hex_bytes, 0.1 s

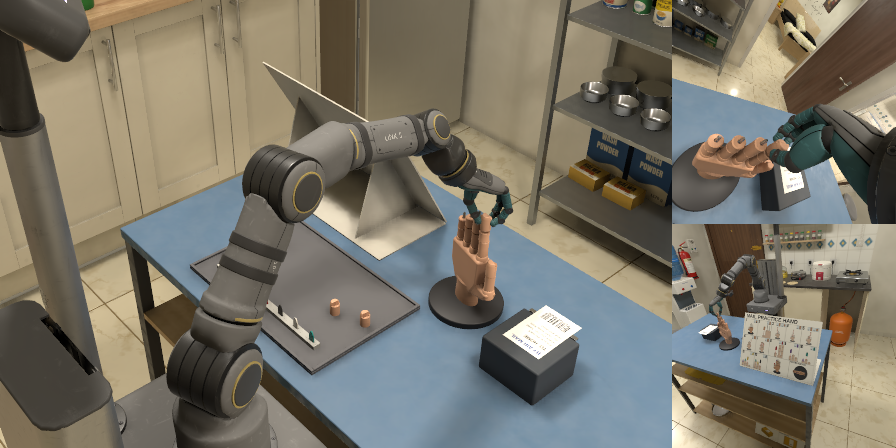R 249 891 1218, 4 100 4, 100 -4 2, 10, tips 13 29 103, 20 51 105, 5 52 104. Base. Camera 1111, 0 59 80, 100 0 0

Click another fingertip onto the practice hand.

806802807800800800FFF800800800800800800800800800800800800
